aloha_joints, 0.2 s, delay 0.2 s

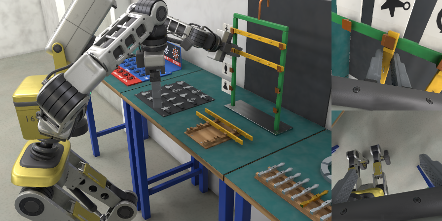R joints 155 52 -115 97 -48 113 -135, 334 -270 1120, 0 0 -100, 0 -100 0, 110. L joints 127 26 -125 86 59 -71 4, 650 237 1039, 78 43 -45, 39 22 89, 16. Torso joints 272. Base. Camera 346 -1161 1530, 1 89 -46, 100 -4 -5
[2.210, 0.458, -2.180, 1.495, 1.026, -1.243, 0.072, 0.14, 2.708, 0.903, -2.007, 1.694, -0.836, 1.976, -2.349, 1.00, 0.272, 0.000, 0.000, 0.000]

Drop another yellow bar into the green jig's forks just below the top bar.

[2.210, 0.459, -2.180, 1.499, 1.024, -1.244, 0.075, 0.26, 2.708, 0.903, -2.007, 1.694, -0.836, 1.977, -2.349, 1.00, 0.272, 0.000, 0.000, 0.000]
